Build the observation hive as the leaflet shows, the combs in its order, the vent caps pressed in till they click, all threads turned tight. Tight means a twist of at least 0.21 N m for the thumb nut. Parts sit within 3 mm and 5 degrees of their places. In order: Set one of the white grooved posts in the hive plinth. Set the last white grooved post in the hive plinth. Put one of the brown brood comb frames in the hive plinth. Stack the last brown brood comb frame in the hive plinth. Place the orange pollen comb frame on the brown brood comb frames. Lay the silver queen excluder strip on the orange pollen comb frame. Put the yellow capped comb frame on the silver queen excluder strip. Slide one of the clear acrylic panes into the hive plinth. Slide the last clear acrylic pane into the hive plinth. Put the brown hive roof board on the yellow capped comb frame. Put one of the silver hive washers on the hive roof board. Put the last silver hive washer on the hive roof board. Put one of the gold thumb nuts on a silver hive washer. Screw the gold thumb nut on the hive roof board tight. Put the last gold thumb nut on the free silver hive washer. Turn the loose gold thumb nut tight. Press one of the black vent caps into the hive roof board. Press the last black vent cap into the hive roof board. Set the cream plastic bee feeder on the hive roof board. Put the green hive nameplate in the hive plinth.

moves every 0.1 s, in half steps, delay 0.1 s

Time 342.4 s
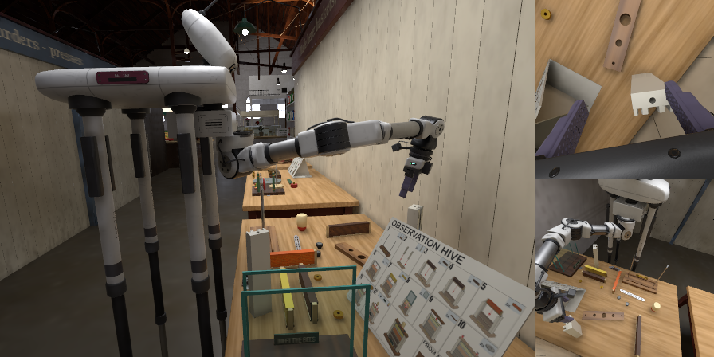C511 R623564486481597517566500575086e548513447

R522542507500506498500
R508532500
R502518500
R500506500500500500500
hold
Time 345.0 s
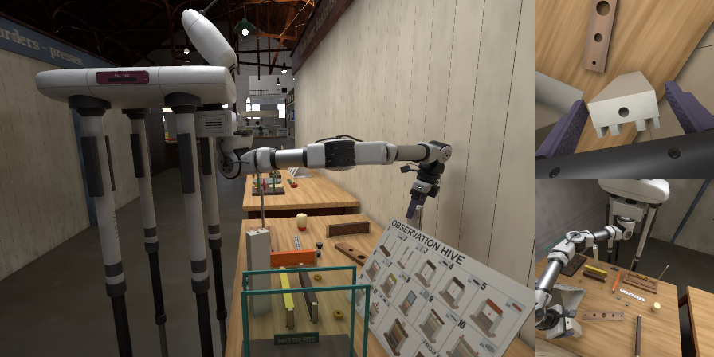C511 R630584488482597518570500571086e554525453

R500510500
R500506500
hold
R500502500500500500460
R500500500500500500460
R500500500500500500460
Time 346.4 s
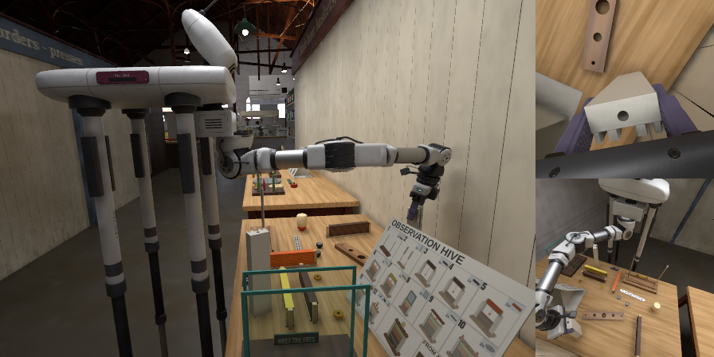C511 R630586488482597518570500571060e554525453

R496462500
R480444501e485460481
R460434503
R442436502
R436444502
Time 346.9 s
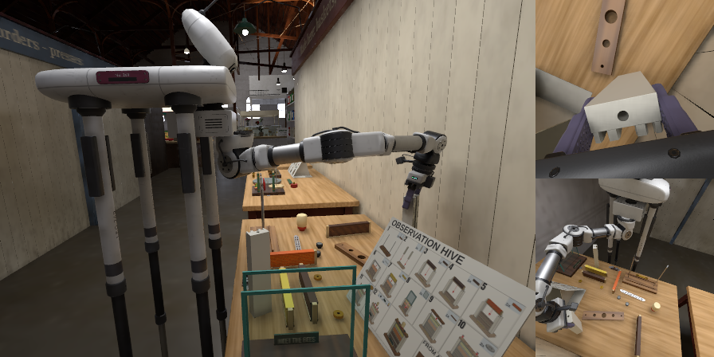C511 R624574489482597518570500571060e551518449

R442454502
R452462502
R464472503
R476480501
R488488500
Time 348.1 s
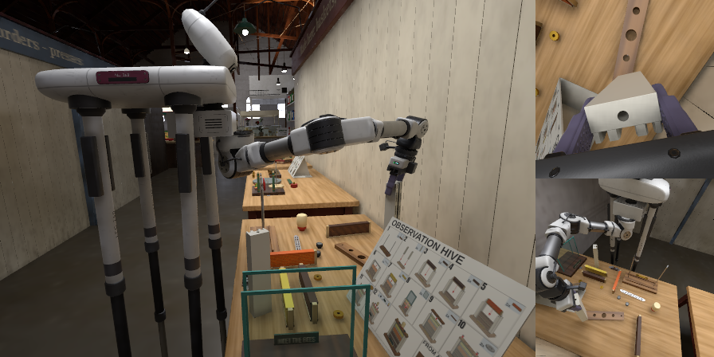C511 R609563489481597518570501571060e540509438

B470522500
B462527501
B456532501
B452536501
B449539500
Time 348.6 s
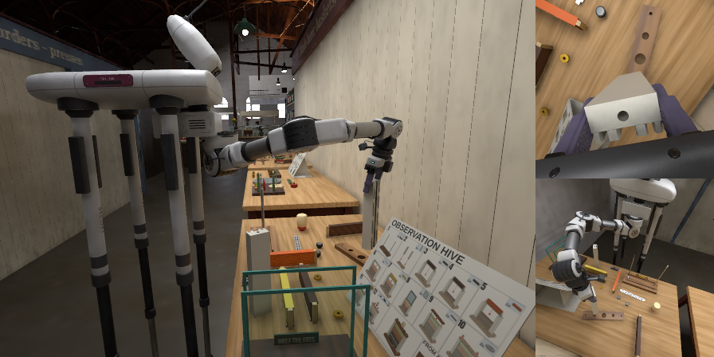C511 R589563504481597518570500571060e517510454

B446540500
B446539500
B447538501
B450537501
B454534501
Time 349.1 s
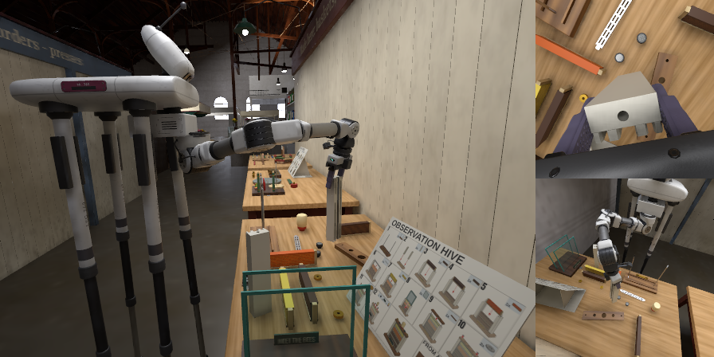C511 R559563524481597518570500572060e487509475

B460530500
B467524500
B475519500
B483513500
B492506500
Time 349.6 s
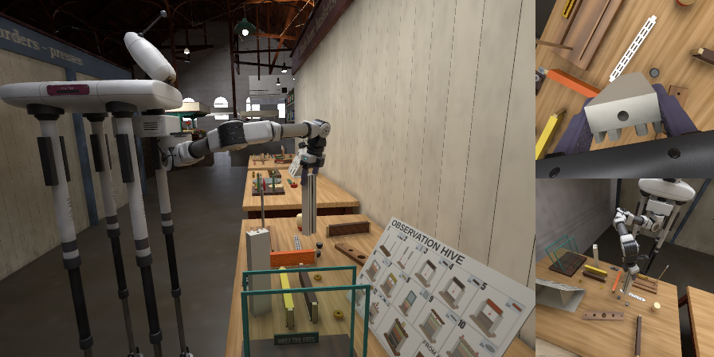C511 R540563538481597518570500572060e471509486

hold
hold
R500478500 B500500500
R496450504500502500500
R483426517500508500500
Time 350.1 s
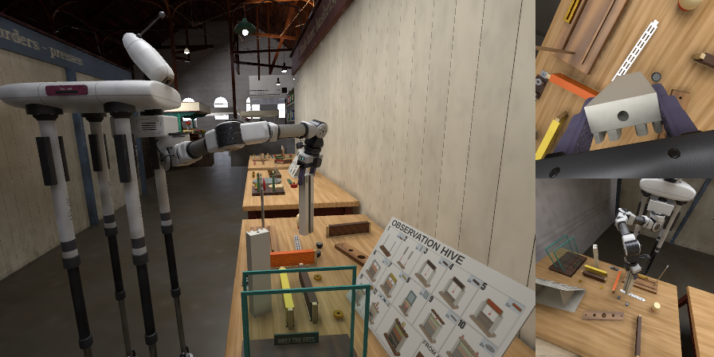C511 R539560539481597518570501571060e470507487

R467418535502516500500
R450416552502524500500
R435420566502528500500e472466489
R431422571502530500500e478480489
R433422571502532502500e484484493
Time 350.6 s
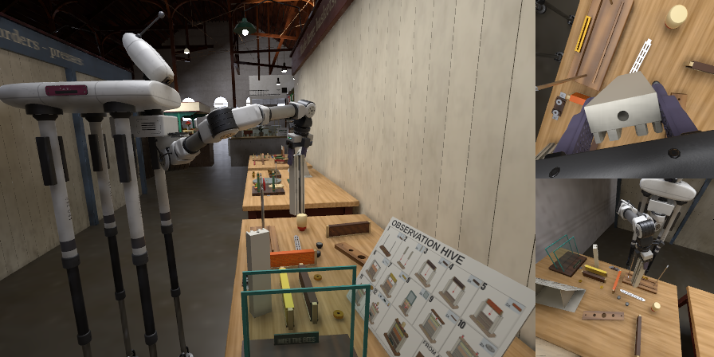C511 R529541549485597521581500559060e464498486

R433420569504532502500e492490498
R431420571504532500500e496490502
R431422571502532500500e500486510
R433422569502532502500e507484518
R435426568504530502500e509482522
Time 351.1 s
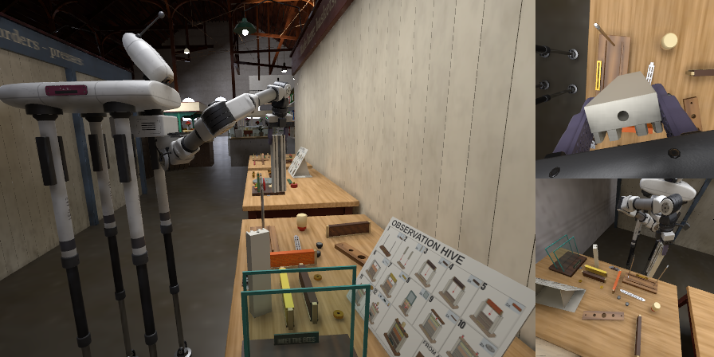C511 R510520568492596526595499532060e462494486

R440430562504528500500e515486527
R448440552502524500500e509480526
R458452542502520502500e509482524
R471466531502516502500e513494521
R481476521502510500500e509496516
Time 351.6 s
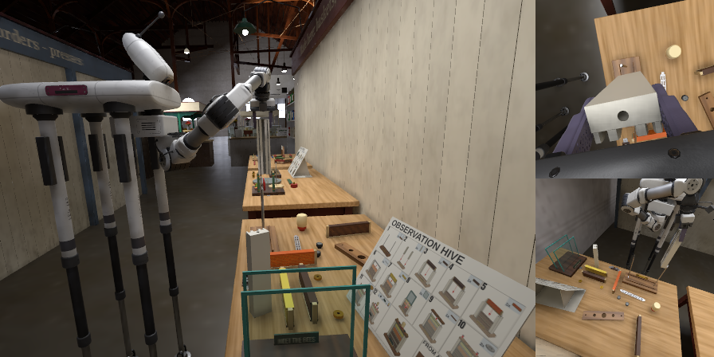C511 R494502585498596529600500507060e466489494

R492488510
R496494504
hold
hold
R499506516
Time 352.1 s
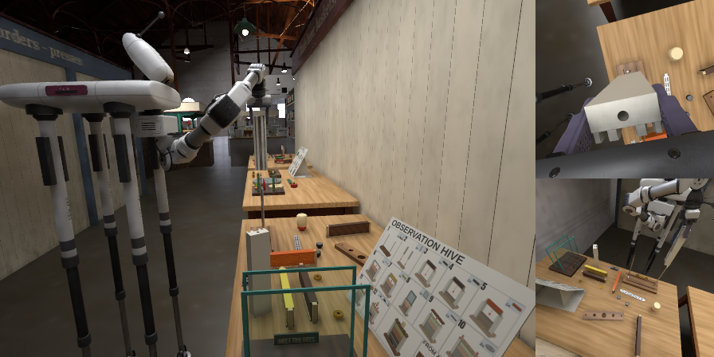C511 R492500587499595530600500504060e466489495

R499512532498498502500
R497518528
R497518514
R500512502
hold
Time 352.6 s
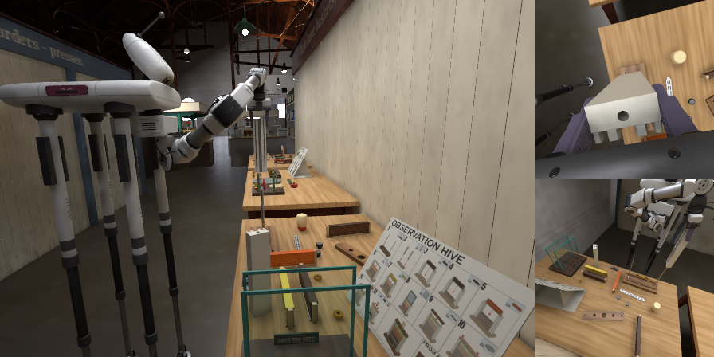C511 R492504592498596529600501505060e468489498

hold
hold
hold
hold
R498502500
R496506500500500498500
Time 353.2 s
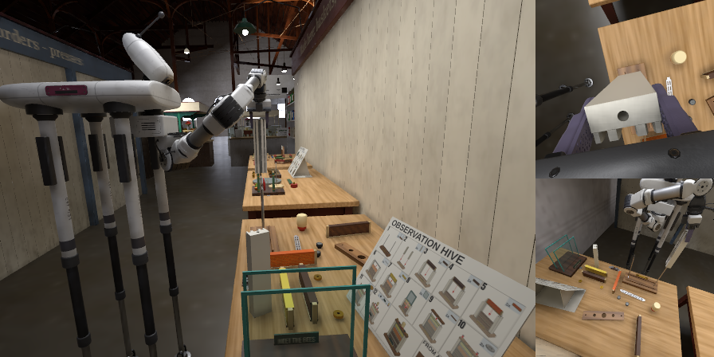C511 R492504592498596529600501505060e468489498

R496508500
R498506500
R500508498
R500510498
R500510498
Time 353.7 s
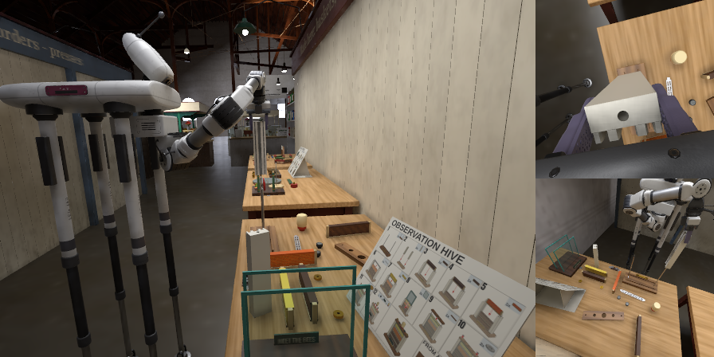C511 R492507592498596529600500505060e468490497

R500510498
R500510498
R500510498498500500500
R500510498
R500512500
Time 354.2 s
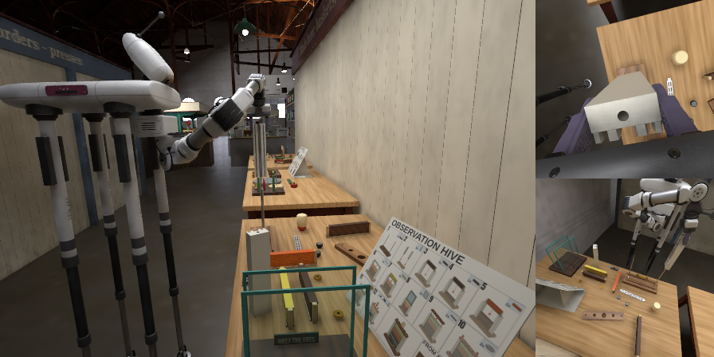C511 R492510591498595530600500505060e468492495

R500512500
R500510498
R500506498
R500498500
R500498500
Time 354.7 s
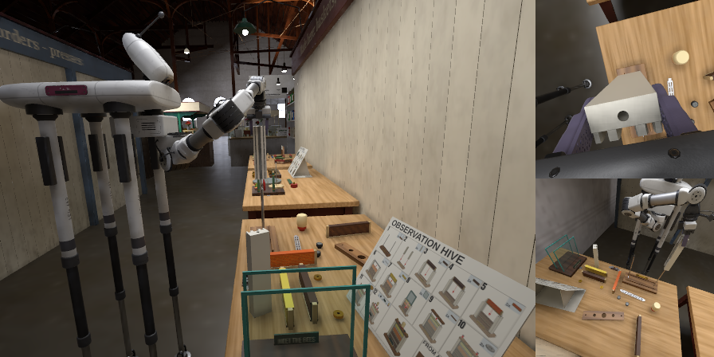C511 R492512591498595530600500505060e468493495

hold
hold
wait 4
R500500500496500500500
hold
hold
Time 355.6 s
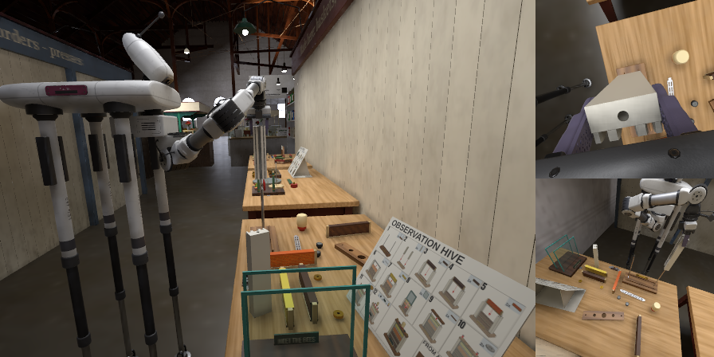C511 R492512592498596529600500505060e469492495

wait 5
R500500498
hold
hold
R500508506494500500500e510502510
R500516512492500500500e519510519
R499530514e523524515
R500544508496500500500e518530503
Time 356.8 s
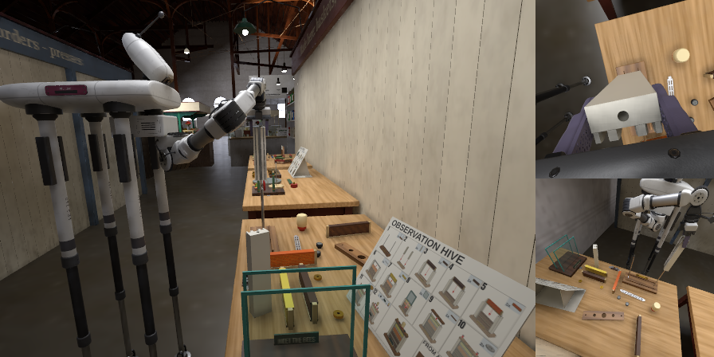C511 R492514593498596526600500505060e471493497

R500560504
R498574502
R500584500
R500588498
R500590500
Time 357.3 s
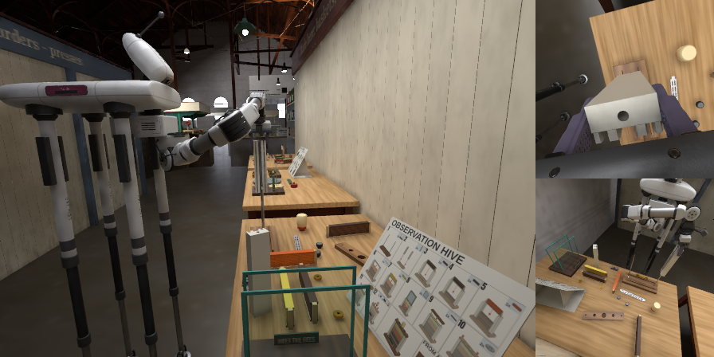C511 R492534594499597525600500504060e474505494

R500590500
R500588500
R498588498
R498588498
R500586500
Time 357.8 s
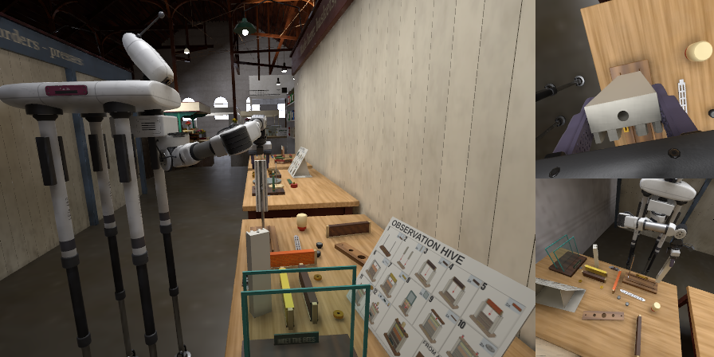C511 R492559594499597525600500504060e475516491

R500576500
R498564500
R498546500
R498530500
R500520498
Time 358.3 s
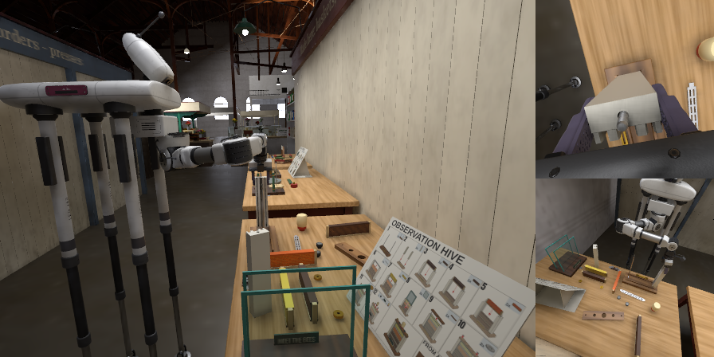C511 R492577594499597525600500504060e476524491

R500514498
R498508500
hold
hold
R500500500
hold
hold
hold
R500498500
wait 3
R500500500500500500520
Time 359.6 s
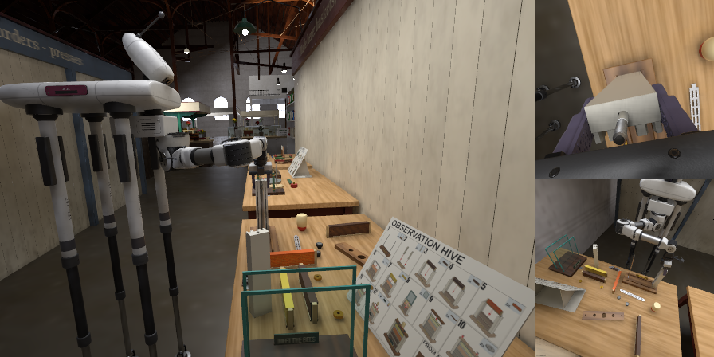C511 R492579594498597525600500504060e476524490

hold
hold
hold
hold
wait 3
R500478500
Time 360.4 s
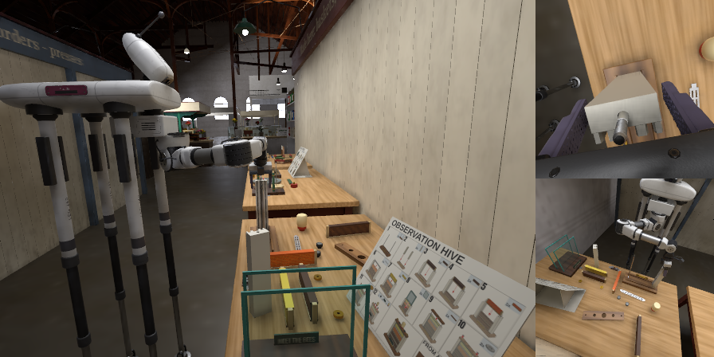C511 R492579594498597525600500504080e476524490

R500452498
R498424492
R499410480500498500500
R500424444500496500500
R502452404500492500500
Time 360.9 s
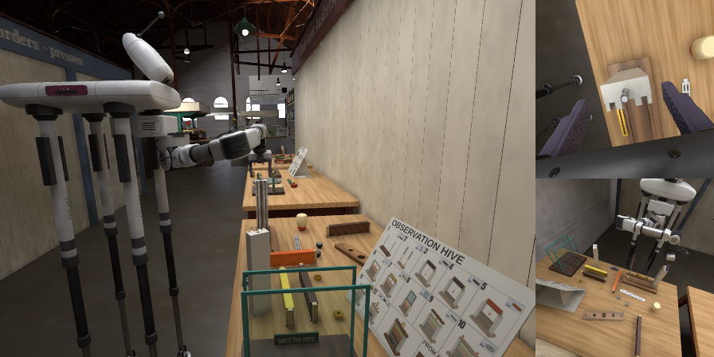C511 R491560588499597525600500506080e472517486

R501478380500490500500
R499494372500490502500
R499502370500490502500
R499504368500488500503
R499502366498488500500
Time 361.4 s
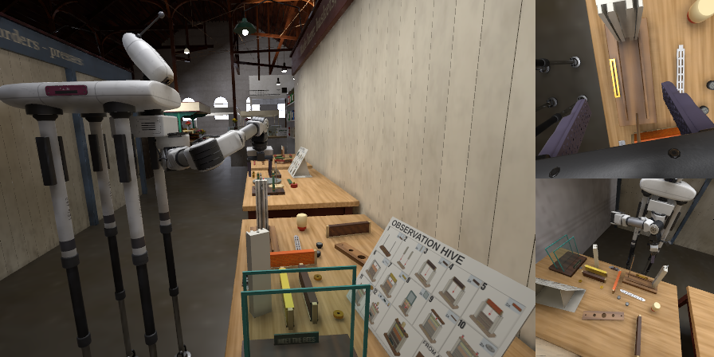C511 R491558555496597525599500515080e448525465

R499502368498490500500
R499502368498490500500e413524463
R499502368498488502500e411496469
R499502368500488502500e407468474
R499502368500490500500e415464483
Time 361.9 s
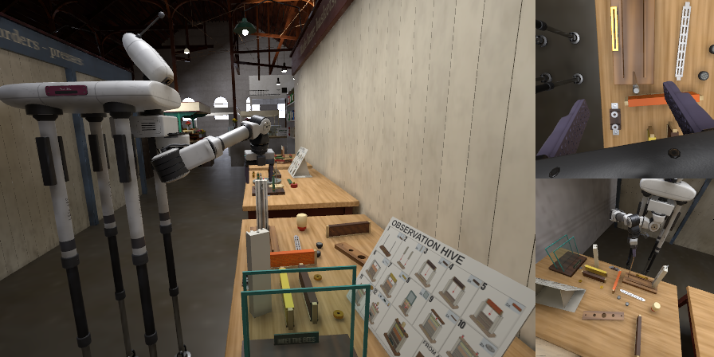C511 R491558523494597525597500525083e429529457

R499502368498490500500e426464489
R499502368498490500500e438460496
R499502368498490500500e452460500
R499502370498490500500e464456505
R499502370498488500500e480466505
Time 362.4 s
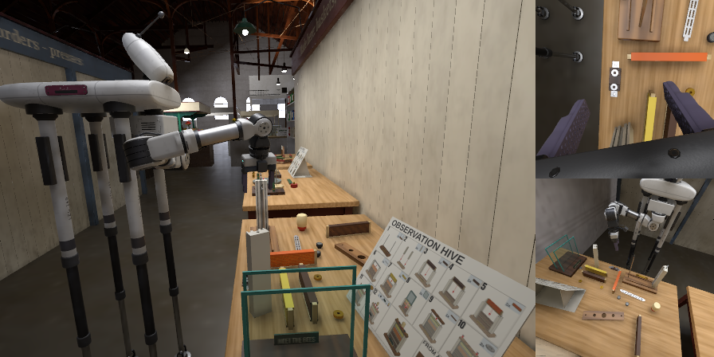C511 R491558484491597525594500535083e408516454

R499500370498488500500e490464508
R499502370498490500500e500474506
R499504370498490500503
R501518382500490502500e524502501
R502536398500492502500e526498503
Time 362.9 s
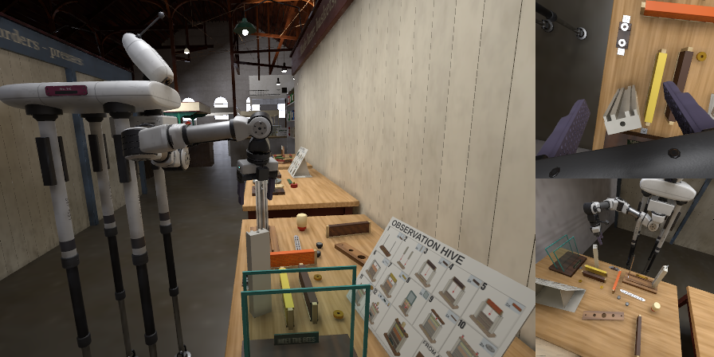C511 R491558453489596524590499543083e408512455

R502556438e512510500
R501568476496498500500
R502560496
R502542500
R500522500
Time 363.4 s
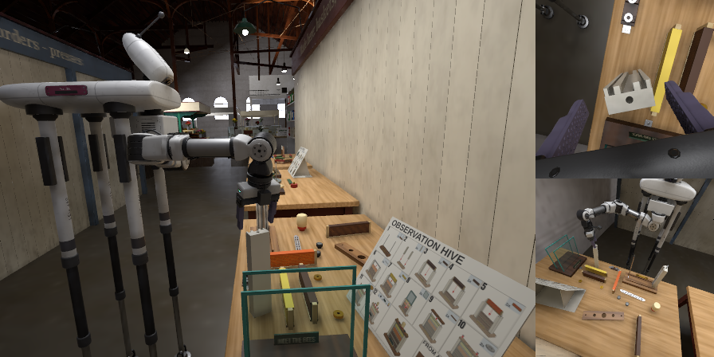C511 R491573442488597523589500546086e411517455

hold
hold
hold
R502502502
R502504504
R502506504
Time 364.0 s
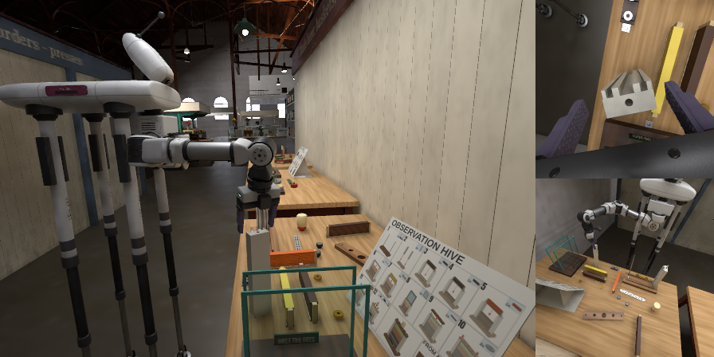C511 R491574442488597523589500546086e411518454

R502506504
R502508504
R502510502
R500510500
R500510500
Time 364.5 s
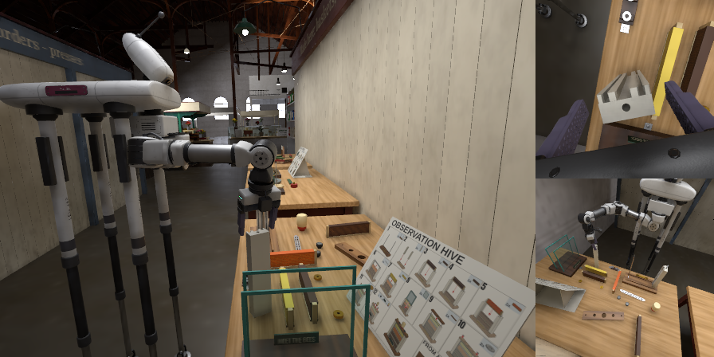C511 R491576443488597523589500546086e411519454

R500512500
R500512500
R500512500
R498512500
R500512500
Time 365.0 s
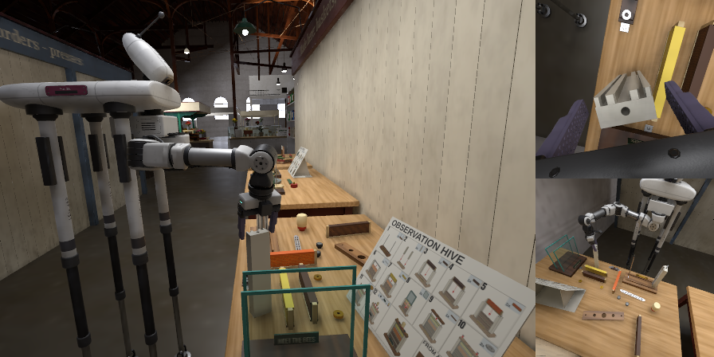C511 R491580443488597523589500546086e411520454

R500510498
R500510500
R500510500
R500512500
R500512500
